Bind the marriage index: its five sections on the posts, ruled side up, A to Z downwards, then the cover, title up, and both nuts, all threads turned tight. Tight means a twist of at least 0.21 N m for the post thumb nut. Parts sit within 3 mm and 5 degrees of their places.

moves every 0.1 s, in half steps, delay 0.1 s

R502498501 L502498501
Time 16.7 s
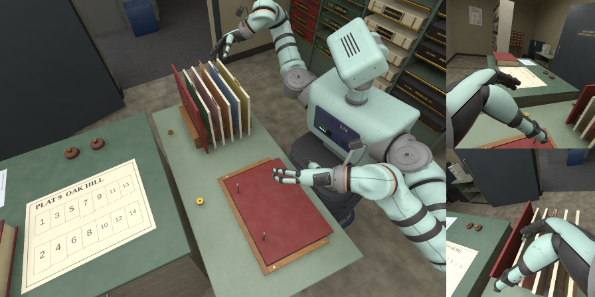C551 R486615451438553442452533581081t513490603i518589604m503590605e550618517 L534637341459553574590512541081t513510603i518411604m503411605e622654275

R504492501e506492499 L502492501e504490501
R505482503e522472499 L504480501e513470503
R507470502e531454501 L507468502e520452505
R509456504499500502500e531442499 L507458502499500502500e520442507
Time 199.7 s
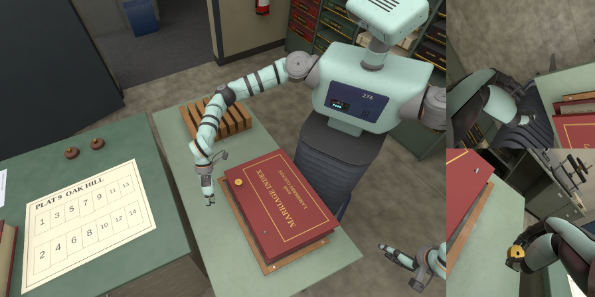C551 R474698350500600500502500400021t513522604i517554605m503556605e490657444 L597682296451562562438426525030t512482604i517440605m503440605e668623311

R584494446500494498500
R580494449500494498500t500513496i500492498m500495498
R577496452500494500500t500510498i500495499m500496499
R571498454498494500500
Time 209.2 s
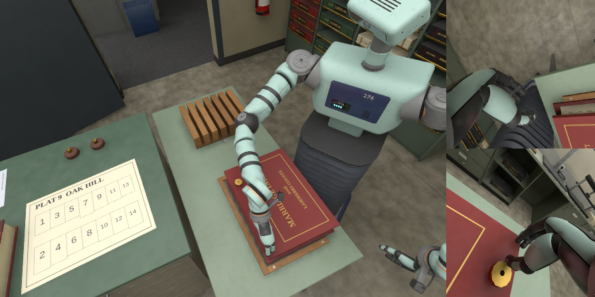C551 R517705312500600501514500401026t515524603i517563605m504563605e508660408 L597682296451561562438426525030t512482604i517440605m503440605e668623311

R494500532t496491501
R504500532t499489502
R517498527t502489502
R526496520t504491501e492498510
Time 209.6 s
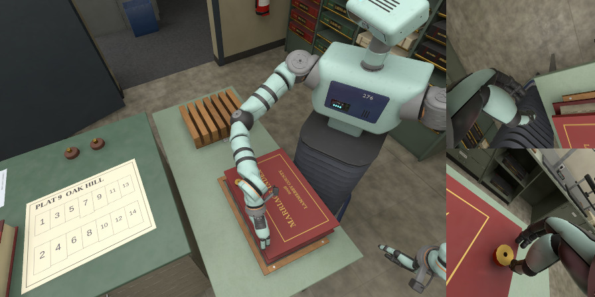C551 R515705317500600500514500401031t507520603i517563605m504563605e504661413 L597682296451561562438426525030t512482604i517440605m503440605e669623311

R527498508t505496501
R526498498t505499500
R522498488t503503500
R514496480t502505499
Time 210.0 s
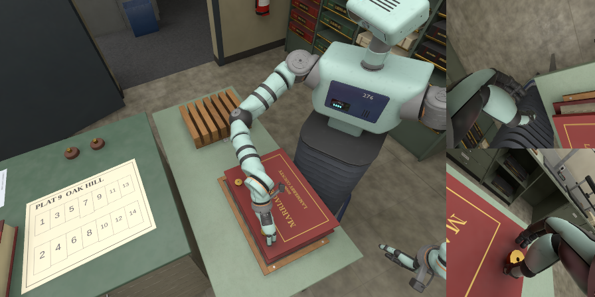C551 R521705319500600500514500401040t511511605i517563605m504563605e504661414 L597682296451561562438426525030t512482604i517440605m503440605e668623311

R504496476t500505500
R496496476t499506499
R485496481t497508499
R476496487t495507499
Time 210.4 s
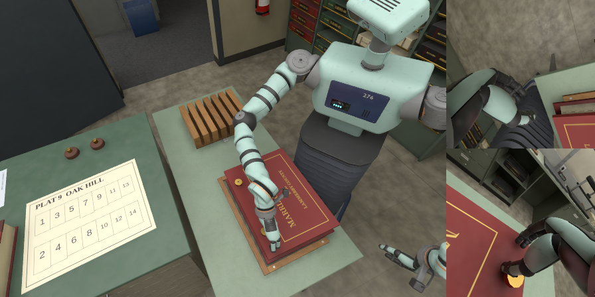C551 R523705314500600501514501401039t516512605i517563605m504563605e507661409 L597682296451561562438426525030t512482604i517440605m503440605e668623311

R468498498t492505499
R467500508t492501500
R472500521t492497500
R481498530t494494501
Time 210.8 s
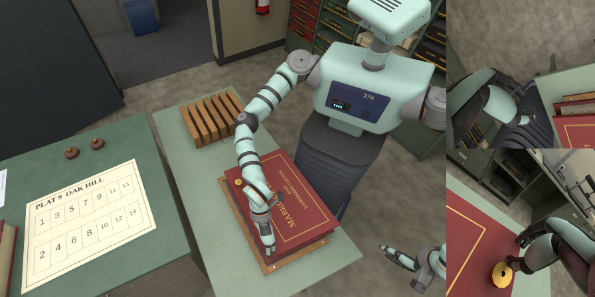C551 R518705311500600500514500401027t514524603i517563605m504563605e508660408 L597682295451561562438426524030t512482604i517440605m503440605e668623311

R492498533t496491502
R504498532t499489502
R515498527t502490502
R523496519t504493501
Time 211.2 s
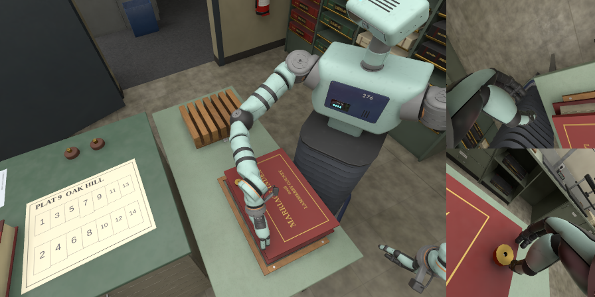C551 R515705317500600500514500401032t507519604i517563605m504563605e504661413 L597682296451561562438426525030t512482604i517440605m503440605e669623311

R527498508t505496500
R526498498t504500500
R521498486t503503500
R516498480t502504500
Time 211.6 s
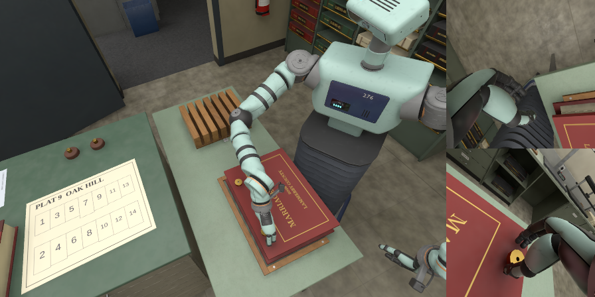C551 R521705319500600500514500401039t511511605i517563605m504563605e504662414 L597682296451561562438426525030t512482604i517440605m503440605e668623311

R507496478t501506499
R496496476t500508499
R485498479t498509499
R476498485t496508499
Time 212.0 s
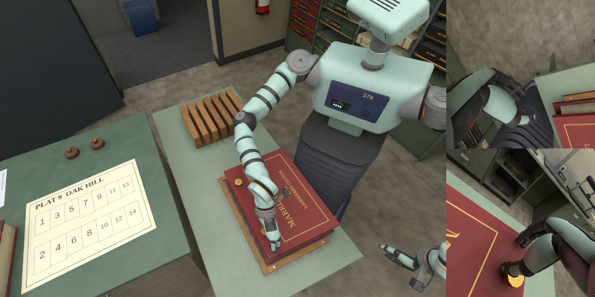C551 R523705314500600501514501401038t516512605i517563605m504563605e507661409 L597682296451561562438426525030t512482604i517440605m503440605e668623311

R468498498t493506499
R467498508t493502500
R472498521t493497500
R481498530t494494501
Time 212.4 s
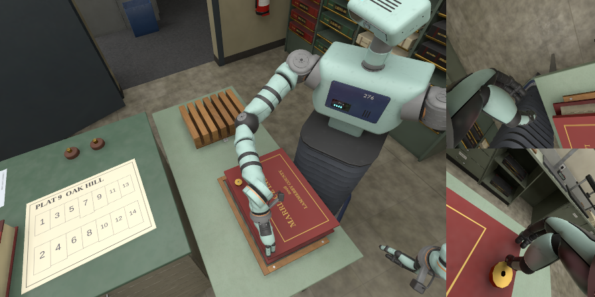C551 R518705311500600501514501401026t515524603i517563605m504563605e508660408 L597682295451561562438426524030t512482604i517440605m503440605e668623311

R492498533t496490501
R502498534t499488502
R515498529t502488502
R524498521t504490501
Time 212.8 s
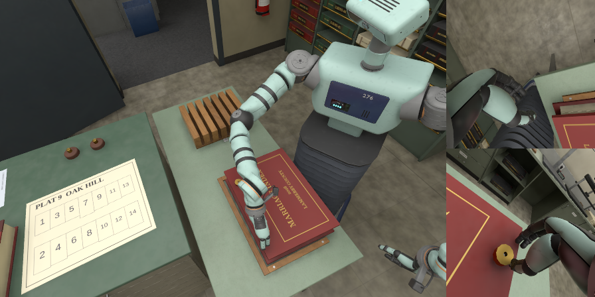C551 R515705317500600500514500401030t507520603i517563605m504563605e504661413 L597682296451561562438426525030t512482604i517440605m503440605e669623311

R515498511t504495501
Rt503500500
Rt502503500
Rt502504500
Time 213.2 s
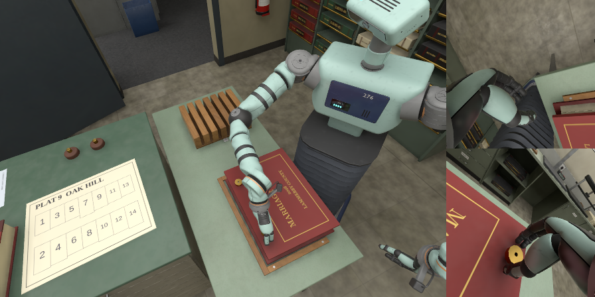C551 R518706320500600500514500401039t511511605i517563605m504563605e503662415 L597682296451561562438426525030t512482604i517440605m503440605e668623311

R503496503500498500500t501504500
R515494501498484500500
R528494497498472500500
R530496488500468500500
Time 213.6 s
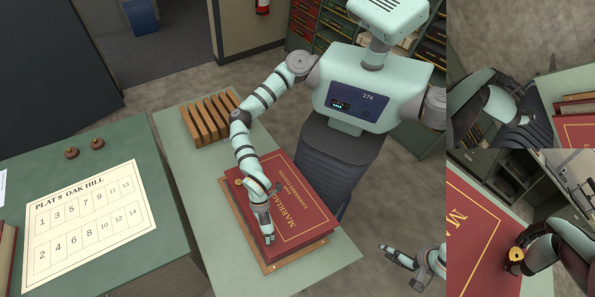C551 R519705319500600500519500402036t512514605i517563605m504563605e503662415 L597682296451561562438426525030t512482604i517440605m503440605e669623311

R524496480500468500500t501504499
R511498477500472500500t500504499
R498496476500476500500t498505499
R485496479500486500500t497505499
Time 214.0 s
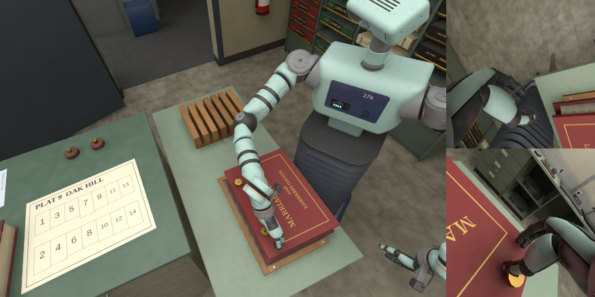C551 R524705315500600500541500409036t516514605i517563605m504563605e508662409 L597682296451561562438426525030t512482604i517440605m503440605e668623311

R474498486t494503500
R469498499t493500500
R467498510t493497501
R472500521t494494501
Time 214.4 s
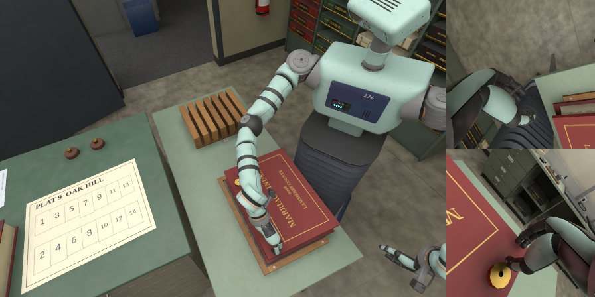C551 R521705312500600500547500412028t515522603i517563605m504563605e512660404 L597682296451561562438426525030t512482604i517440605m503440605e668623311

R481500530t496493501
R494498534t499491501
R504496534t502492501
R515498527t503495500
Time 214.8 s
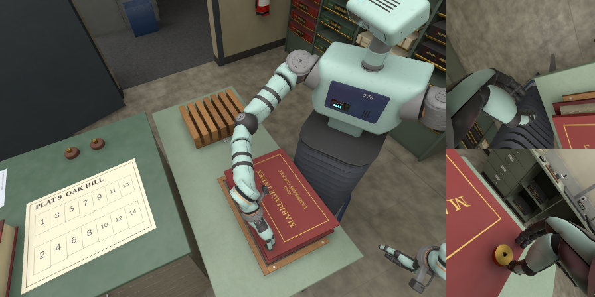C551 R517705316500600500547500412033t507518604i517563605m504563605e508661409 L597682296451561562438426525030t512482604i517440605m503440605e669623311

R523498519t504497500
R527498508t503501500
R528498497t503503500
R523496486t502504500
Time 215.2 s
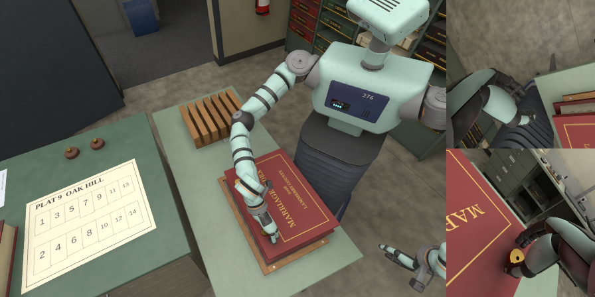C551 R521706320500600500547500412038t511512604i517563605m504563605e505663413 L597682296451561562438426525030t512482604i517440605m503440605e669623311

R518496479
R506498476t500506500
R496496474t498506500
R484496477t496506499
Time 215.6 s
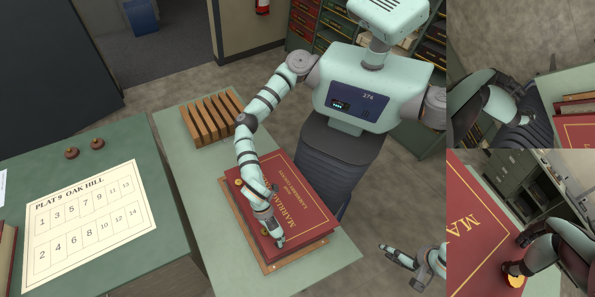C551 R525706316500600500547500412038t516513605i517563605m504563605e509662408 L597682296451561562438426525030t512482604i517440605m503440605e668623311

R473498484t494504499
R468498498t493501499
R467498510t493498500
R472498521t494495501
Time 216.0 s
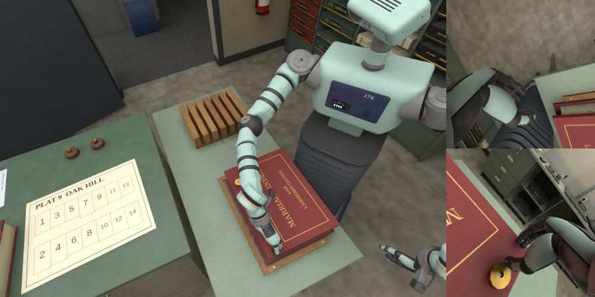C551 R521705311500600501547500412028t515522603i517563605m504563605e512660404 L597682295451561562438426524030t512482604i517440605m503440605e668623311

R481498530t496493501
R494496532t499493501
R504498534t501491501e478504526
R517498529t503494501
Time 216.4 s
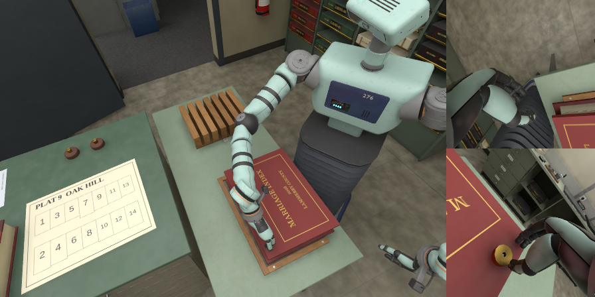C551 R516705316500600500547500412031t507519604i517563605m504563605e508662409 L597682296451561562438426525030t512482604i517440605m503440605e669623311

R523496519t505497501
R527496508
R528498497t504501500
R523498486t503502500
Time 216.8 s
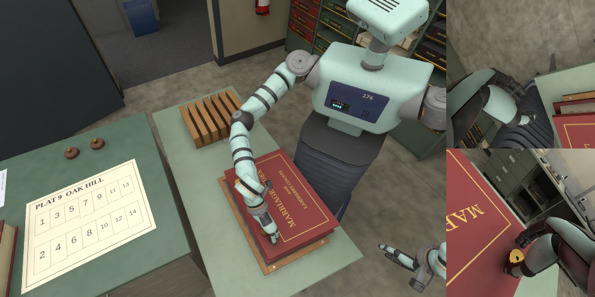C551 R521705320500600500547500412038t511512605i517563605m504563605e505662413 L597682296451561562438426525030t512482604i517440605m503440605e669623311

R518496479t502503499
R506496476t500505499
R496496474t499505499
R483496480t496505500
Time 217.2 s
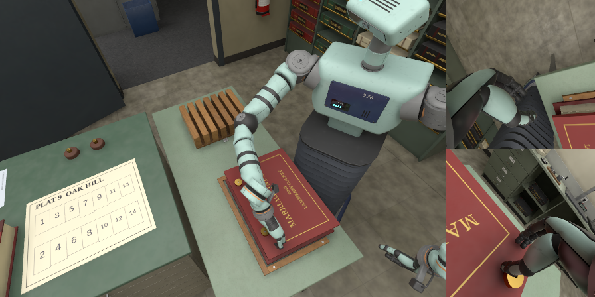C551 R525706316500600500547500412038t517513605i517563605m504563605e509662408 L597682296451561562438426525030t512482604i517440605m503440605e668623311

R474496486t493507500
R468496494t488508500
R464498503t482508499
R463498515t478506500
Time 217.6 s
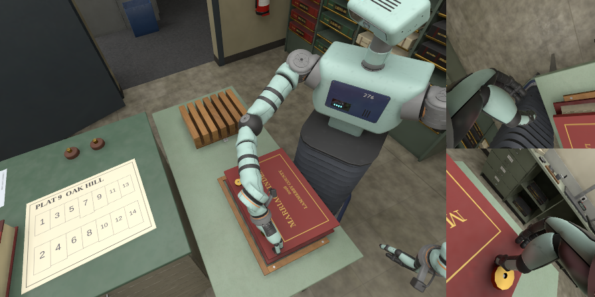C551 R522705312501600500546500411036t530514604i517563605m504563605e511661404 L598681296451561562438426525030t512482604i517440605m503440605e668623311

R467498525t475503499
R480498534t478493501
R486498536t475486502
R489496538t476479503
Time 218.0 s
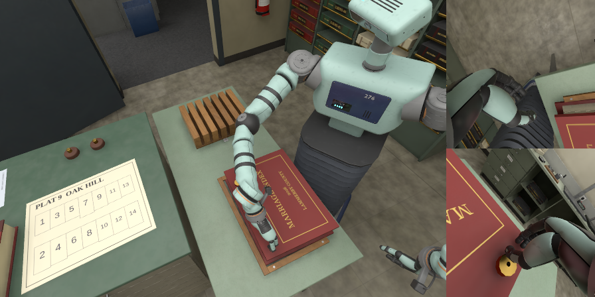C551 R519706315501600500546500411015t523535600i517563605m504563605e508662408 L598682295451561562438426524030t512482604i517440605m503440605e668623310

R490496535t475471503
R486496528t477464503
Rt480457503
Rt482451503
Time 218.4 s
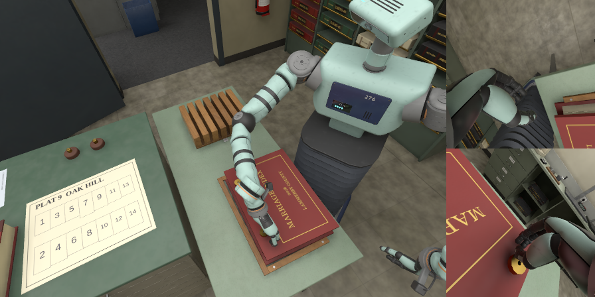C551 R521706319501600500547500412007t512543597i517563605m504563605e505663413 L598682295451561562438426524030t512482604i517440605m503440605e669623311

Rt482445501
Rt484444500
R474496519t485443499
R476496518t486443498
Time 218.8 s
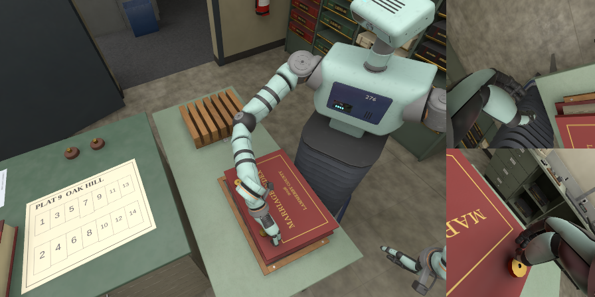C551 R522706319501600500548500412010t509541599i517563605m504563605e505663413 L598682295451561562438425524030t512482604i517440605m503440605e668623311

R479496515t487443498
R484496512t488445497
R490494509t489446497
R492492508t492448497
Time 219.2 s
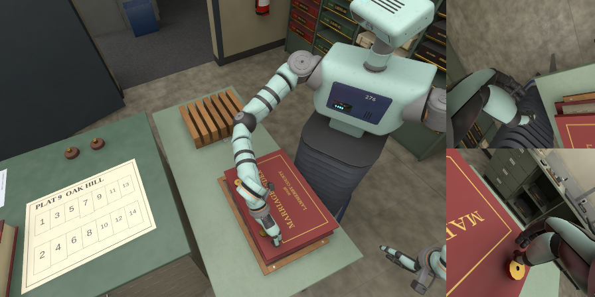C551 R522705318501600500548499412014t509537602i517563605m504563605e506663412 L597682295451561562438426524030t512482604i517440605m503440605e668623311

R492484508t493452497
R490478511t495456497
R482476517t492464496
R483482515t499495498
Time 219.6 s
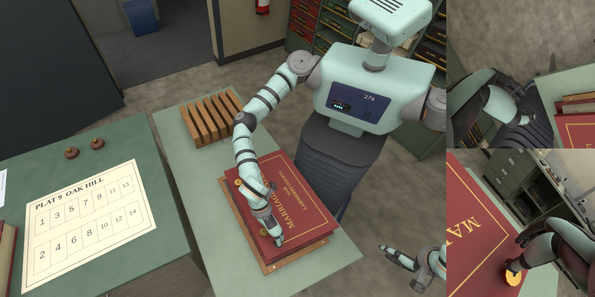C551 R523703318500600500547500412044t509507605i517563605m504563605e506661411 L597682296451561562438426525030t512482604i517440605m503440605e668623311

R486486510t506518502
R488490511t507521503
R491494513t505516501
R495494512
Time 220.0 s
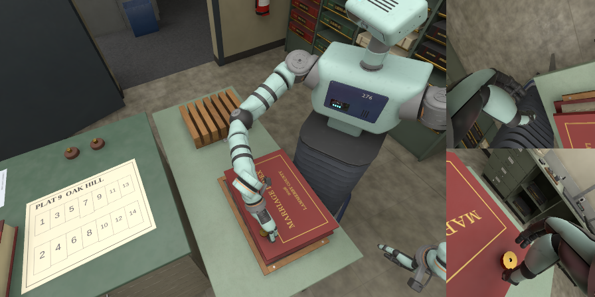C551 R519700320500600500547500412043t510507604i517563605m504563605e504660413 L596682296451561562438426525030t512482604i517440605m503440605e668623311

hold
R497496505
hold
hold
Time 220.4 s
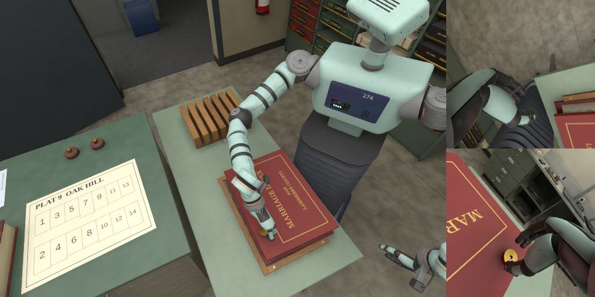C551 R518700321500600500547500412035t512515604i517563605m504563605e503660414 L597682296451561562438426525030t512482604i517440605m503440605e669623311

R499500502
R496502501
R496504501
R496508501
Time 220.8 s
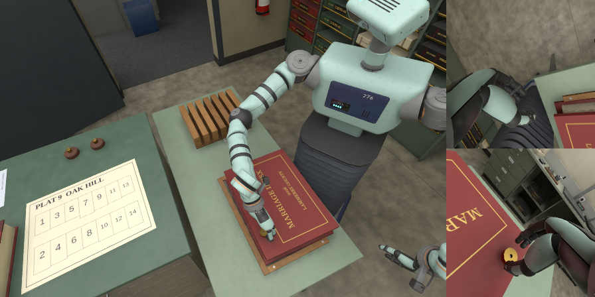C551 R517701321500600500547500412035t512515604i517563605m504563605e504660413 L597682296451561562438426525030t512482604i517440605m503440605e669623311

R496512501
R496514501
R499512502
R500510502
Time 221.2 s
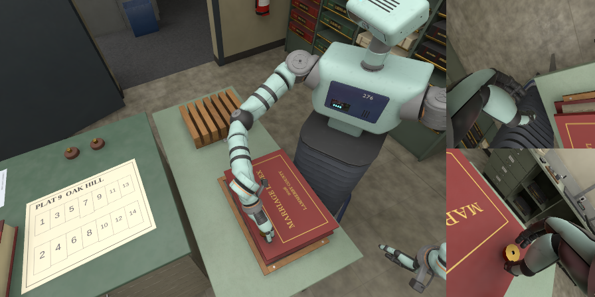C551 R516704320500600500547500412035t512515604i517563605m504563605e504662413 L597682296451561562438426525030t512482604i517440605m503440605e669623311

R501508504
R501504504
hold
hold
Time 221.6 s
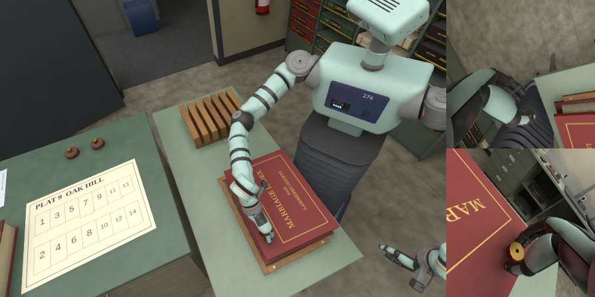C551 R516706321500600500547500412035t512515604i517563605m504563605e505663413 L597682296451561562438426525030t512482604i517440605m503440605e669623311

Rt500501500i500497500m500498500
Rt500503500i500495500m500495500
Rt500504500
Rt500504500i500495500m500495500
Rt500504500i501500500m500495500
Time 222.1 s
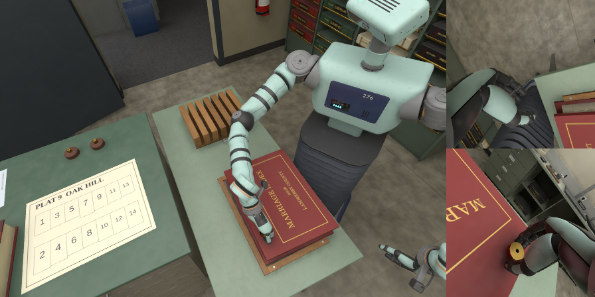C551 R517706320500600500547500412029t512518604i517559605m504559605e505663413 L597682296451561562438426525030t512482604i517440605m503440605e669623311

Rt500504500i500501500m500495500
Rt501500500i500498500m499500500
Rt501510498i499490498m500497499
Rt502521493i499483495m500493497
Rt503528489i499480493m501490496
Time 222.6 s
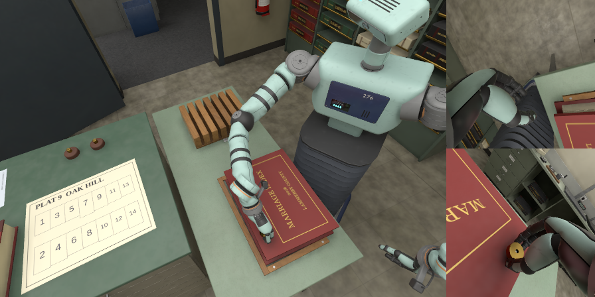C551 R517706320500600500547500412025t513520604i518558606m503557606e505663413 L597682296451561562438426525030t512482604i517440605m503440605e669623311

R499496504500508500500t502520493i500485495m501493497
R499496502500544500500
R499496502500576500500t501519494m500492497
R501496504498556500500t502522492i498484495
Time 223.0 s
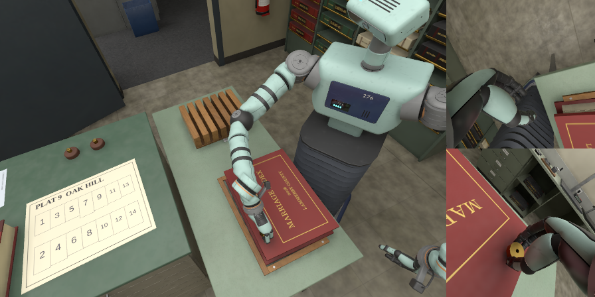C551 R517706320500600501533501406022t513522604i519557605m504556605e504663415 L597682296451561562438426525030t512482604i517440605m503440605e669623311

R500496502498520500500t502525491i498483494m500491497
Rt503523492i498484495
Rt503519494i499487496m501493497
R499496502500506500500t504524491i498484494m501491496
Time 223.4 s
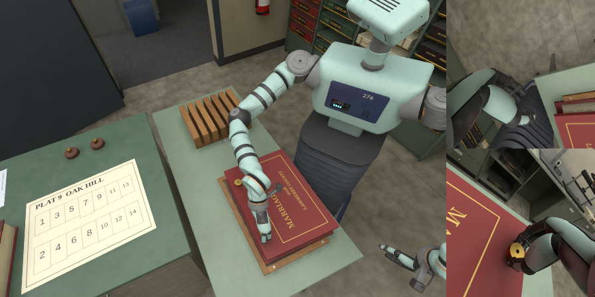C551 R517706320500600500509500400022t512522604i519556605m503556605e502662416 L597682296451561562438426525030t512482604i517440605m503440605e668623311

R499496504500538500500t504527490i498482494m501490496
R499496504500566500500
R499496502500550500500t504526490
Rm500492497
